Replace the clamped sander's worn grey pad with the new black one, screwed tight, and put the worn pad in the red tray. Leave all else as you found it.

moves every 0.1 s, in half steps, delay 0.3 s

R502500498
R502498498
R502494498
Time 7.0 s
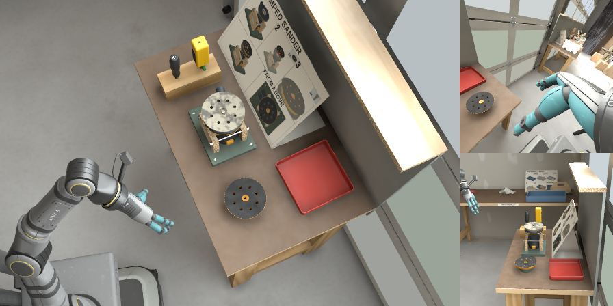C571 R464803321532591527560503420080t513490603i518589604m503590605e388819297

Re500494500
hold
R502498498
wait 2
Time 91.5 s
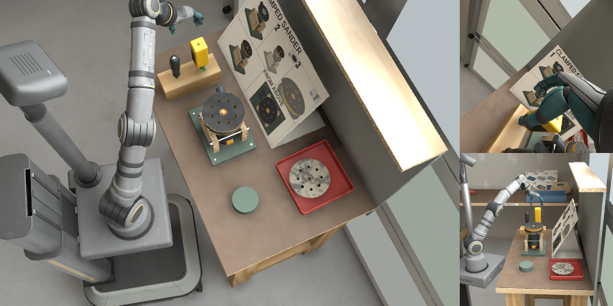C571 R476837465498600505590500543061t512503605i518576606m503576606e447823378

R533470457542502521500
R533474449542502521500
R535476441542502521500
R537476431542502521500
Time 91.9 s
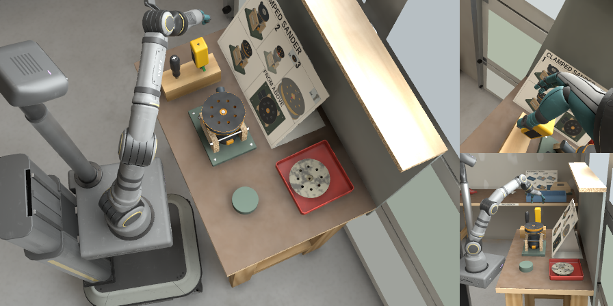C571 R480830461486594530590499543068t512499605i518580606m503580606e450815363

R540474421540502521500
R542472415540502519500
R540468415538502517500
R534466423534502515500
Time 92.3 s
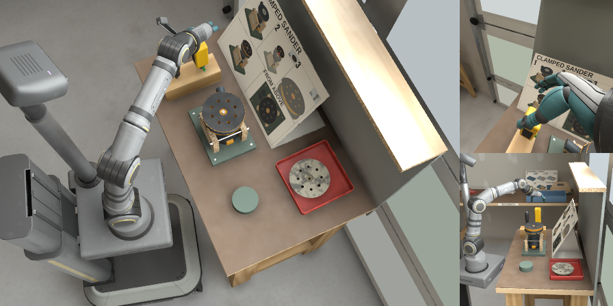C571 R485826452476582552591500542070t512498605i518581606m503580606e440809348

R521474448522502510500
hold
hold
hold
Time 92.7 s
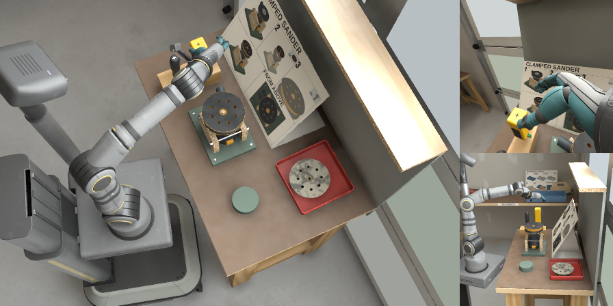C571 R492821438470566569591500541069t512498605i518581606m503580606e424808345

hold
hold
hold
R500500500
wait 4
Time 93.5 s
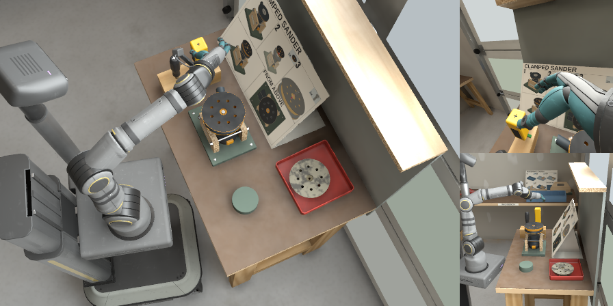C571 R492820437469564570592500540069t512498605i518581606m503580606e423808345

hold
hold
hold
hold
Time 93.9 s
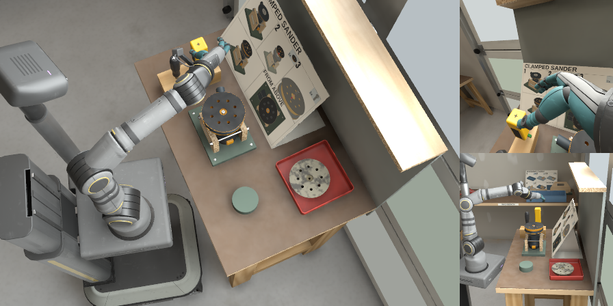C571 R492820437469564570592500540069t512498605i518581606m503580606e423808345

hold
hold
hold
hold
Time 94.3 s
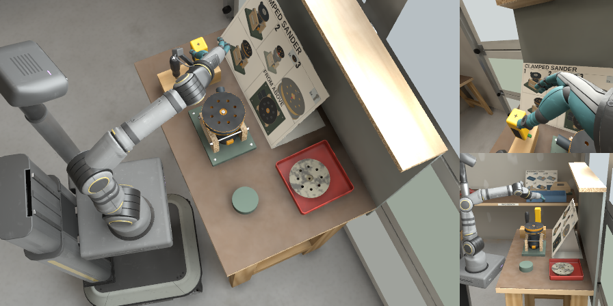C571 R492820437469564570592500540069t512498605i518581606m503580606e423808345

done
